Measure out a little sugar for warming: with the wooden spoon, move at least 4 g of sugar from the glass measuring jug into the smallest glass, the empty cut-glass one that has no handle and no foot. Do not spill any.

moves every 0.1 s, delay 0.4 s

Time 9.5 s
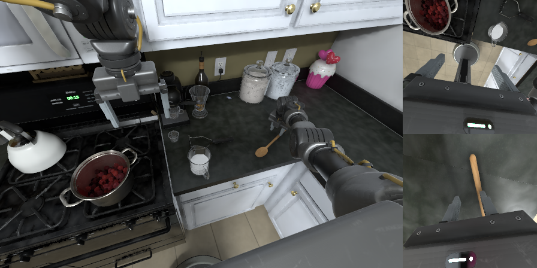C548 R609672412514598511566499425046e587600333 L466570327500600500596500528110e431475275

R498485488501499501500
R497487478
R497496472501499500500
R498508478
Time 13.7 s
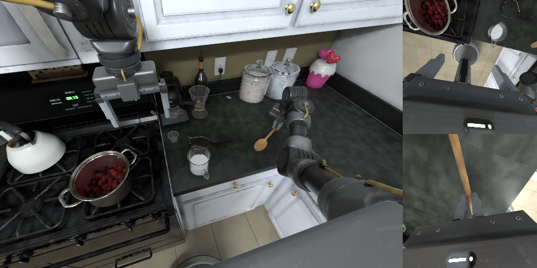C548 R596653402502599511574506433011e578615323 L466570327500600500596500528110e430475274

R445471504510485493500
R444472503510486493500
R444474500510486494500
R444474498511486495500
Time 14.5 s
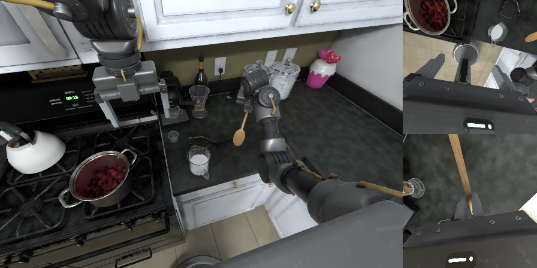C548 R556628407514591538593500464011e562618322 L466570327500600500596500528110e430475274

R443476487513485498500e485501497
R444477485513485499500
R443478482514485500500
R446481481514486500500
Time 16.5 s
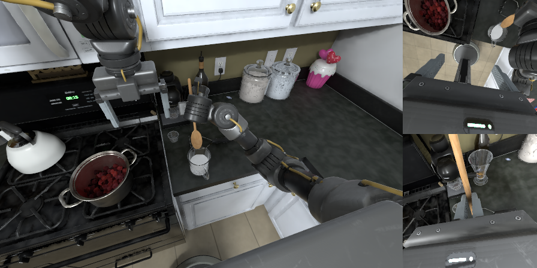C548 R493610390487558581599498517011e560617323 L466570327500600500596500528110e430475274

R503525484
R503525483
R503525484499500500500
R502522488497500499500
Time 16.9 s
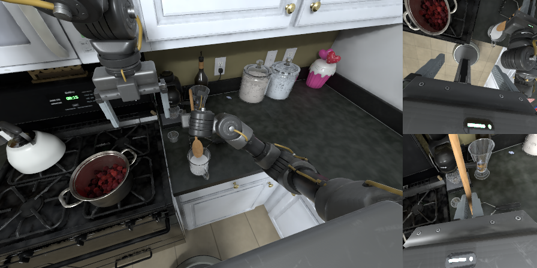C548 R494619384484557580598500519011e568618321 L466570327500600500596500528110e430475274

R500517494494499499500
R498510502490500498500
R497503510487500497500
R498501515484501497500
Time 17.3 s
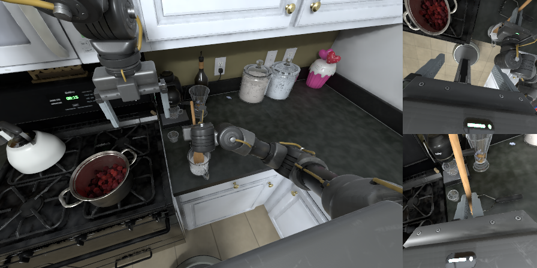C548 R495629378484558580598500519011e576615324 L466570327500600500596500528110e430475274

R498503517482501496500
R497505517481500497500
R496506516480498499500
R497507515481496502500
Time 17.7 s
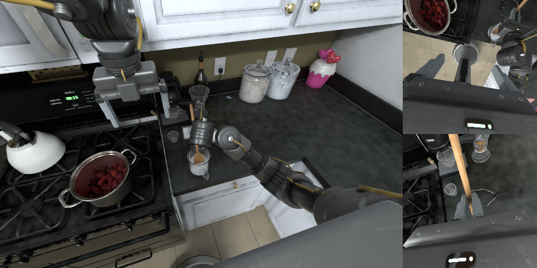C548 R494633379485570570598500520011e566626313 L466570327500600500596500528110e430475274

R497507513482495505500
R497506510484497502500
R497504508488500497500
R499501508492504489500
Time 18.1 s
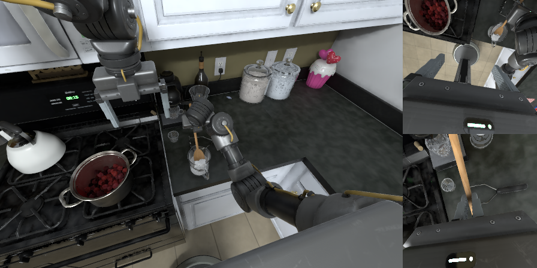C548 R493635386486586550598503521011e541628306 L466570327500600500596500528110e430475274

R500500507495505484500
R501500506496505482500
R501501505494504485500
R500503505490502494500
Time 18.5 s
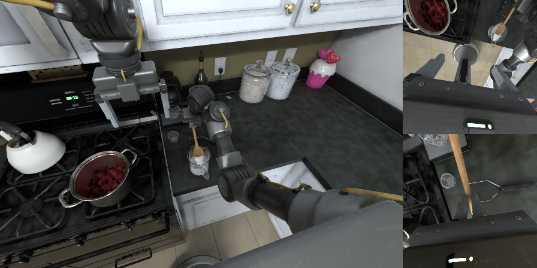C548 R492638390485594531597508523011e529621310 L466570327500600500596500528110e430475274

R498505505487499504500
R498506503488498509500
R499504501491498507500
R500502500
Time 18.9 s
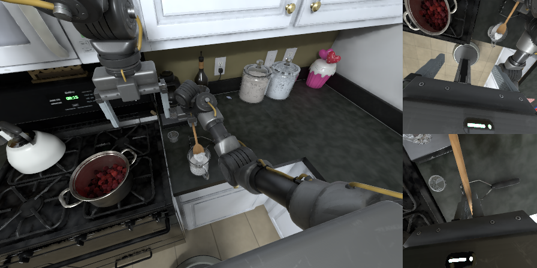C548 R492638392507597524598488517011e531612320 L466570327500600500596500528110e430475274

hold
hold
R500499500500500501500
R500500500
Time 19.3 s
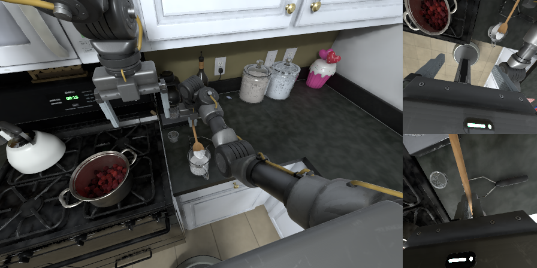C548 R492641393498600510598500520011e527607323 L466570327500600500596500528110e430475274

hold
R501500500500501500500
R503499501500503499500
R507497503500505499500
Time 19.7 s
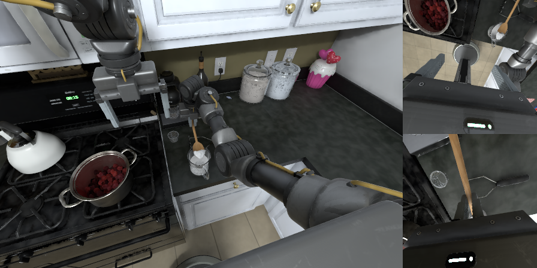C548 R492640393498600510598500520011e527606323 L466570327500600500596500528110e430475274

R511496505500508499500
R516495506500512499500
R520495508501514499500
R522495510501516499500
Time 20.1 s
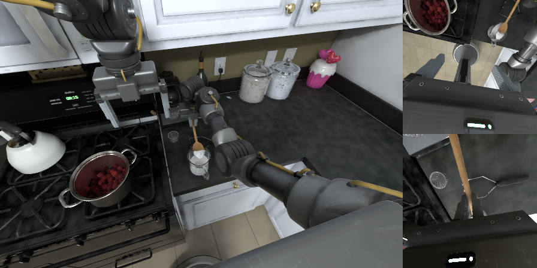C548 R492641394498600510598500518011e527606323 L466570327500600500596500528110e430475274

R521496512500517499500
R517496513500517499500
R515497515500517499500
R512498516500517499500
